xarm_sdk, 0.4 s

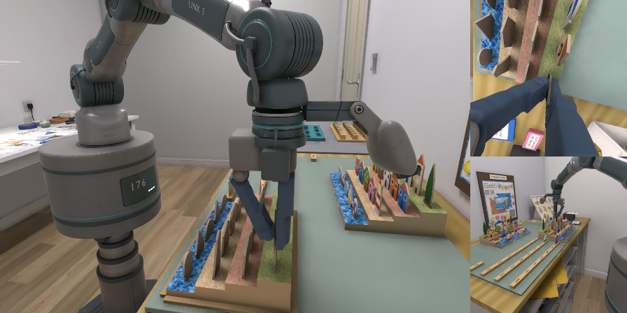R 703 -276 110, 0 0 -100, 96 27 0, 2. Base. Camera 822 -616 335, -45 85 -29, 89 46 -3
arm.set_servo_cartesian([703.4, -275.6, 109.6, 179.8, 0.1, 105.7])
arm.set_gripper_position(18)
base.move(0.0, 0.0, 0.0)

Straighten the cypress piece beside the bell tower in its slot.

arm.set_servo_cartesian([703.3, -275.7, 109.2, 179.9, 0.2, 105.6])
arm.set_gripper_position(0)
base.move(-0.1, -0.1, 0.0)
